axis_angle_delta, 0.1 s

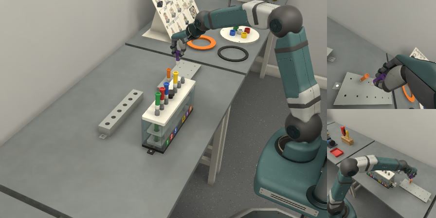R 636 -217 160, 5 -2 -100, 93 -37 6, 6, tips 16 36 124, 24 56 125, 6 58 126. Base. Camera 24 1015 938, 38 -69 -62, -87 -49 2

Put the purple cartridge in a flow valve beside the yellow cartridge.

position: -2.3 4.4 2.4; rotation: 0.03 0.09 1.00 3.0; gripper: 0.0; thumb: 0.1 1.8 -0.7; index: -0.2 -0.8 -0.3; middle: 0.0 -1.1 -0.5
base: 0.0 0.0 0.0
